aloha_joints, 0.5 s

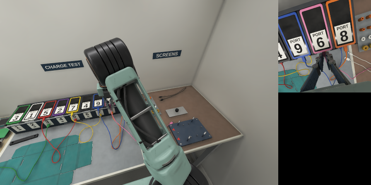R joints -30 41 -16 86 14 56 9, 558 180 124, -1 0 -100, 1 -100 0, 11. Torso joints 373. Base. Camera 1 114 698, 73 -19 -65, -25 -97 0
[-0.517, 0.717, -0.287, 1.500, 0.237, 0.970, 0.155, 0.08, 0.373, 0.000, 0.000, 0.000]

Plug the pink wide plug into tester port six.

[-0.525, 0.698, -0.293, 1.521, 0.231, 0.958, 0.162, 0.19, 0.373, 0.000, 0.000, 0.000]
